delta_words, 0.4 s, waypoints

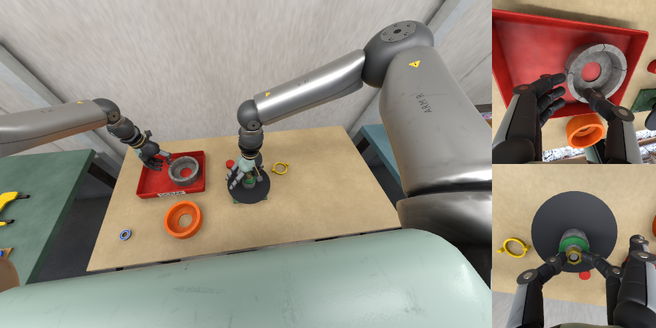R 14 590 339, 0 100 0, -91 0 -42, 17, tips 0 -18 144, 23 88 140, 0 16 146, -23 86 142. L -375 630 423, 22 98 2, 97 -22 13, 27, tips 0 23 145, 23 -21 147, 0 -21 147, -23 -21 146. Base. Head -7 56. Camera 739, 0 83 55, 100 0 0

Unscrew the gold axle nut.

R up 1 ccw 50 tipright 1 close 15t500535479i500493503m500451462r500496503 L near 1 tipaway 0 open 1t500500500i500501500m500500500r500500500 B500500500 E500499
